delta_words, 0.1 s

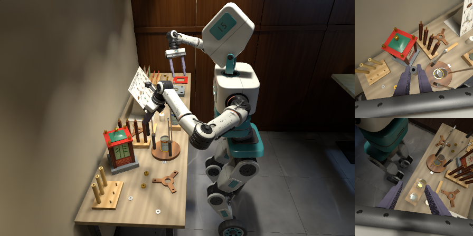R -9 691 1535, 15 87 -48, -95 0 -30, 66. L -183 737 1072, -44 86 25, 50 0 86, 19. Base. Camera 1060, -2 56 83, 100 3 0

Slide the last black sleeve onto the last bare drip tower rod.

R right 0 L right 27 up 25 away 42 tipaway 1 cw 4 close 10 B500500500
